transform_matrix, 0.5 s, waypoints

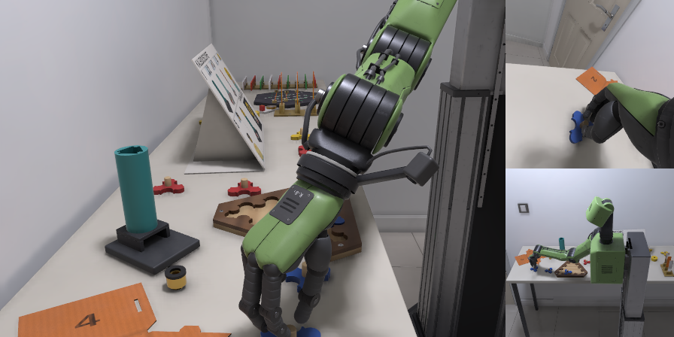R 609 -480 39, 0 0 -100, 65 -76 0, 14, tips 15 33 123, 24 63 125, 6 63 125, -10 40 64. Base. Camera 985 -464 344, -93 -12 -35, -11 99 -4
matrix: 0.760 0.650 -0.003 0.609 0.650 -0.760 -0.002 -0.480 -0.003 0.000 -1.000 0.039; gripper: 0.014; thumb: 0.015 0.033 0.123; index: 0.024 0.063 0.125; middle: 0.006 0.063 0.125; ring: -0.010 0.040 0.064
base: 0.000 0.000 0.000

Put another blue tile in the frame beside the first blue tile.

matrix: 0.756 0.655 -0.002 0.609 0.655 -0.756 0.000 -0.481 -0.001 -0.001 -1.000 0.026; gripper: 0.012; thumb: 0.015 0.036 0.124; index: 0.024 0.059 0.125; middle: 0.006 0.059 0.125; ring: -0.010 0.040 0.066
